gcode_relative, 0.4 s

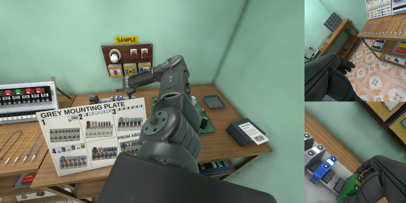R 392 -660 852, 0 1 -100, 38 -92 -1, 31, tips 12 10 105, 13 68 105, 5 38 53, -8 36 47, -18 35 42. L 506 257 1162, 0 0 -100, -100 0 0, 81, tips 13 10 103, 18 -89 104, 3 -90 105, -11 -90 102, -24 -88 86. Base. Head -75 43. Camera 74 -81 1406, 19 -71 -68, -97 -26 0

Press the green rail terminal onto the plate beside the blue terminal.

T1 G91 G1 X-0.3 Y0.8 Z-9.5 A0.0 B0.0 C0.0 S15.5
T2 G91 G1 X-0.3 Y1.0 Z-0.1
